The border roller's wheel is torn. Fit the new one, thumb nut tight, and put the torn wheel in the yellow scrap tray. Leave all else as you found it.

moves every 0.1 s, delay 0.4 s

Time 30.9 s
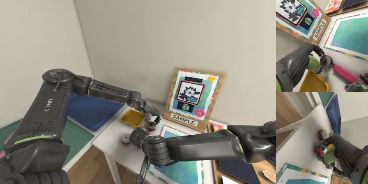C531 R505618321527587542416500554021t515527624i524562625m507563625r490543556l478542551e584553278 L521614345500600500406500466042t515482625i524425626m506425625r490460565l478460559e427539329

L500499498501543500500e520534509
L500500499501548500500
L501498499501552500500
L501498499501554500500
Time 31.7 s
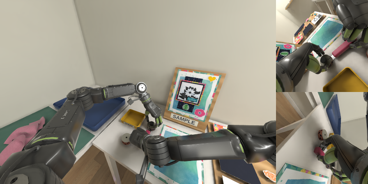C531 R505618321527587542416500554021t515527624i524562625m507563625r490543556l478542551e585552278 L521613345501600500431500572042t515482624i524425626m506425625r490460566l479461560e439562335

Re500499500 L501498499502542501500t500495500i500507500m500505500e534487495
L500499499501532501500t500495500i500507500m500505500e524483495
Rt504524492m499492497 L500498500501520501500t500495500i500507500m500505500e516485496
L500499500501510501500t500500499i500502499m500505500
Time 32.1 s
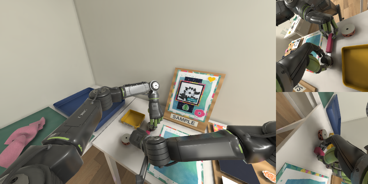C531 R505619320527587542416500554021t515527624i524562625m507563625r490543556l478542551e584553278 L521614345501600499504501600033t515478625i524431626m506429625r490460566l479461560e460562336

L500499500501504500500m500505500
Lt500501500m500505500
Lm500503500
Lt500495499i499505499m500502499l500500499
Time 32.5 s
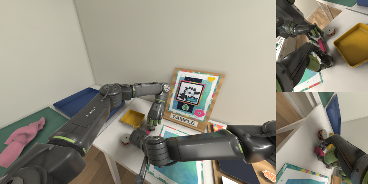C531 R504619321527587542416500554021t515527624i524562625m507563625r490543556l478542551e584552278 L521614345501600499548501588023t515474625i524437626m506434625r490460566l479461560e471556334

L501499499500494500500t501489497i498507498m500504497r500500497l500500497
L500499499500486500500t501485496i498509497m499506496
L500498499500476500500t501487497r500500497e488499503
L500498499500467500500i499509497m499507497r500500497l501499498
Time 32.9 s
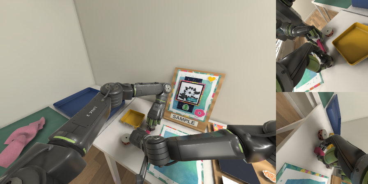C531 R504618321527587542416500554021t515527624i524562625m506563625r490543556l478542551e584552278 L521614345500600500554500584022t515475625i524437626m506439626r490460566l479461560e471555334

L500498499500458500500i499509498l501499498
L499498499500451499500r500500497l501499498e458500504
L499498499500448499500t503487497m500506498r500500497l500500498
L500498499499447499500
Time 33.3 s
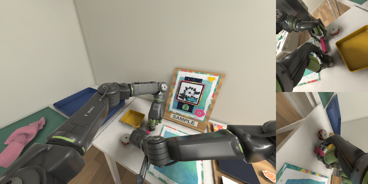C531 R504619321527587542416500554021t515527624i524562625m506563625r490543556l478542551e584552278 L521614345500600500536500593018t514472624i524438625m506440625r490460563l479460557e468555335

L500498499499447499500r500499497l500500498e451493494
L500498499500447500500
L501498498500450500500
L501498497500453499500t504486496r500499499l500499498e469483489
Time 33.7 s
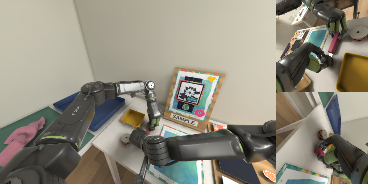C531 R504618320527587542416500554021t515527624i524562625m506563625r490543556l478542551e584552278 L521614345500600501458499591018t514472624i524439626m506440625r490460559l479459554e451555336

L501498498500458499500e481474490
L501498498500466499500
L500499498500471500500r499499499
L500499498500472500500
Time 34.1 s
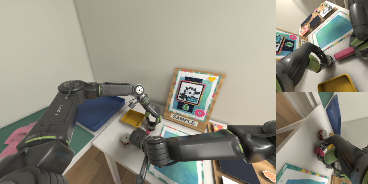C531 R505619320527587542415500553021t515527624i524562625m506563625r490543556l478542551e584552278 L521614345499600500406499535018t513472624i524439626m506440625r490459557l479459552e432552333

L500499497500472500500e504486497
L500499497500472501500e501502501
L500499498500471501500
L500500499501470500500t505487497i498509497
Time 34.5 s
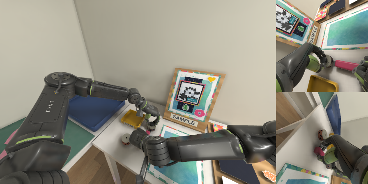C531 R505619320527587542416500554021t516527624i524562625m506562625r490543556l478542551e584552278 L521614345500600500401500484018t514472624i524439626m506440625r490458556l478458551e427541329

L501499498501464501500
L501499498500456501500
L501499498500451500500e539496508
L501499499500448501500
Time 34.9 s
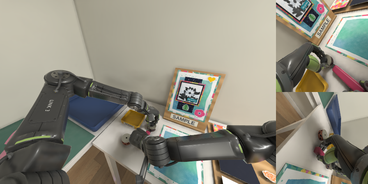C531 R505619320527587542416500554021t516527624i524562625m506562625r490543556l478542551e584552278 L521614345500600499417500444018t514472624i524438626m506440625r490457556l478458551e428540329

L501499499500447501500e552496505
L500499499500448501500
L500499499500453502500
L500498498500462502500t503488497m500504499
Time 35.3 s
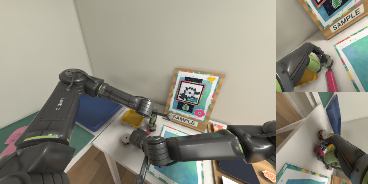C531 R505619321527587542416500554021t516527624i524562625m506562625r490543556l478542551e584552278 L521614345501600499470499405018t515472624i524438626m506440625r490457556l478458551e439539332

L500498498500478501500t501494499i499504499m500502500
L500499499501494501500t500501500i500499500m500499500e508499499
L500499499501510501500t500503500i500497500m500498500
L500499498500523500500t501504500i500495500m500496500
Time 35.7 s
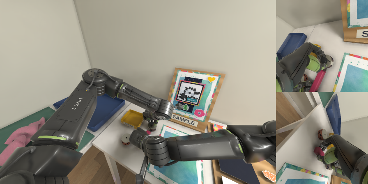C531 R505619321527587542416500554021t516527624i524562625m506562625r490543556l478542551e584552278 L521614345501600499541499409018t515472624i524439626m506440625r490457556l478458551e458540334

L500499499500535500500t501511500i500486500m500485500r500502502l500501501e472496500
L500498499501546500500t500507500i500489500r500502506l500502505
L500498499501551500500t500504500m500491500r500500505l500501504e454499497
L500498499500553500500r500500503l501502504
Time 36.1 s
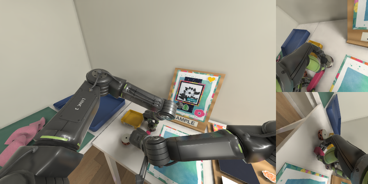C531 R504619321527587542416500554021t516527624i524562625m506562625r490543556l478542551e584552278 L521614345500600500542500409023t515475624i524436626m506438625r490457556l478458551e461540333

L499499499500552500500t500499500r500500502l501501504
L500499499501551500500r500500502l501501504e460502491
L500499499501545500500r500500502e475494491
L501498499500536499500r500500502
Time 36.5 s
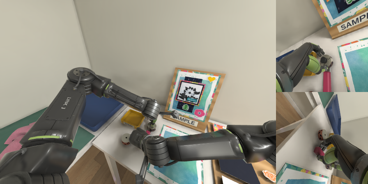C531 R504619321527587542416500554021t516527624i524562625m506562625r490543556l478542551e584552278 L521614345500600500474500403043t515482624i524425626m506425625r490459561l478460555e446538333

L501498500500530499500r500500502
L500498501500528500500
L500499500501529500500e495515502
L500499499501530500500r500501501e493527504
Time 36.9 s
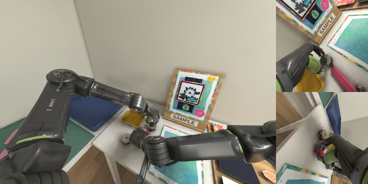C531 R505619321527587542416500554021t516527624i524562625m506562625r490543556l478542551e584552278 L521614345499600500417499444042t515482624i524424626m506425625r490459564l479461559e430539329

L499499499501530500500e496533505
L500499499500532500500e502535506
L499500499500539500500e512538508
L500500499501545500500
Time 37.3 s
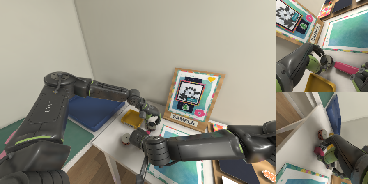C531 R505619321527587542416500554021t516527624i524562625m506562625r490543556l478542551e584552278 L521614345500600500401500485042t515481624i524424626m506425625r490459565l479461559e426541329

L501499499501549500500
L501498499501552500500
L500499498501554500500e549502508
L500499499501554501500t500495500i500507500m500505500
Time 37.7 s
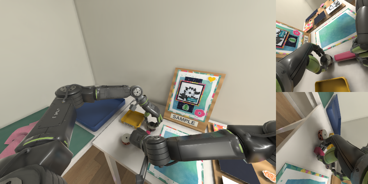C531 R505619321527587542416500554021t516527624i524562625m506562625r490543556l478542551e584552278 L521614345500600500407500538042t515481624i524424626m506425625r490460566l479461559e428556332

L501499499501553501500
L501499499501552501500t500495500i499507500m500505500e549495498
L500499499502547501500t500496500i499507500m500505500
L500498499502539501500t500496500i500507500m500505500e531487495
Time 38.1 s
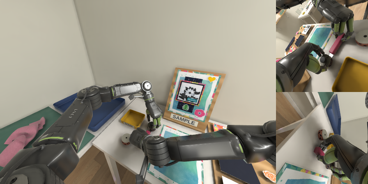C531 R505619320527587542416500554021t516527624i524562625m506562625r490543556l478542551e584552278 L521614345501600500461501592042t515481624i524425626m506425625r490460566l479461559e445561336

L500499499502528501500t500496500i500507500m500505500e522484496
L500498500501517501500t500496500i500507499m501505500e514485496
L500499500501509500500t500495500i500502499m501505500
Lt499500500m500506500
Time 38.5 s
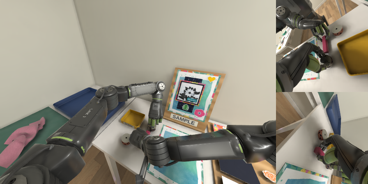C531 R504619320527587542416500554021t516527624i524562625m506562625r490543556l478542551e584552278 L521614345501600499533501594027t515475624i523434626m506432626r490460566l479461559e465560335

Lt500496499i499505499m500502499
Lt500491497i499509498m499504497r500499498l500499498
L500499499500498500500t501485495i498510497m499506496r500500497l501500497
L500499499500492500500r500500497l501499497
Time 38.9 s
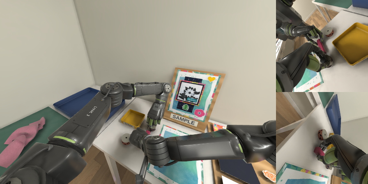C531 R504619321527587542416500554021t516527624i524562625m506562625r490543556l478542551e584552278 L521614345501600500554500584020t515472625i524438626m507437626r490460566l479461559e471554334

L500498499500484500500t501486496i498510497m500507497r500500497l501499497
L500498499500474500500i499509497r500500497
L500498499500464500500r500500497l500500498e476501504
L500498499500456500500r500500497l500500498
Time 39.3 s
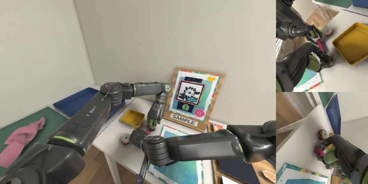C531 R504619321527587542416500554021t516527624i524562625m506562625r490543556l478542551e584552278 L521614345501600500551500586018t515471624i524440626m506437625r490460564l479461557e471554334

L500498499500450500500e458499503
L500498499499447499500r500499497l500499498
L500498499500447499500e448497496
L501498499500447499500
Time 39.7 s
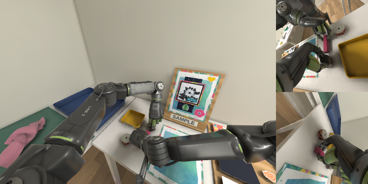C531 R504619321527587542416500554021t516527624i524562625m506562625r490543556l478542551e584552278 L520614345500600500518500598018t515471624i525440626m506437625r490460560l479460554e464556335

L501497499500447499500t503486496r500499499l500499499e455488490
L501498499500451499500
L501498499500455499500e476479490
L502498499499460499500r499499499
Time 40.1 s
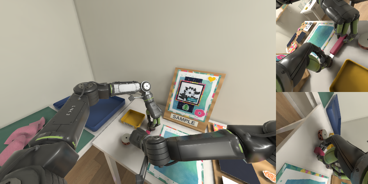C531 R505619321527587542416500554021t515527624i524562625m506562625r490543556l478542551e584552278 L521614345499600501436499577018t515471624i525440626m506437625r490459557l478459552e444555335

L502497499499467499500e495474493
L501498499500471499500
L501498498500473500500
Ri497486495m499491496 L501498498499473500500e502492498
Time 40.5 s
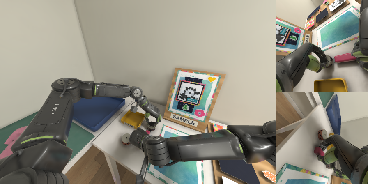C531 R505619321527587542416500553021t515527624i524562625m506563625r490543556l478542551e584552278 L521614345499600501401499516018t516471624i525440626m506438625r490458556l478458551e428548331

L501499498499471500500e499508502
L500499499500470500500
L500498499500468500500
L501499499500462500500
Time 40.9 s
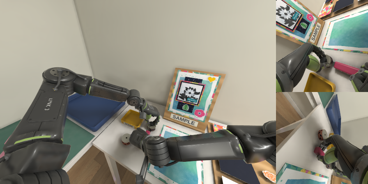C531 R505619321527587542416500554021t515527624i524562625m506562625r490543556l478542551e584552278 L521614345499600500404499472017t515471624i525440626m506438625r489458556l478458551e428537328

L501499499500455500500
L501499498500450500500e542496508
L501499499499448500500
L501499499499447500500e551497504
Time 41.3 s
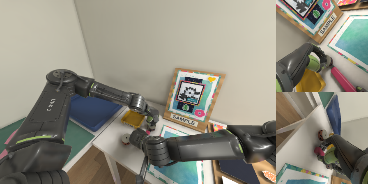C531 R505619320527587542415500553021t515527624i523562625m506562625r490543556l478542551e584552278 L521614345500600500422500437017t515471624i525440626m506437625r489458556l478458551e430539329

L500499498500447501500
L500499498500454501500
L500499497499465501500t502488498i498508498m500505499
L500499498499481501500t501496499i499503499m500502499e515502499
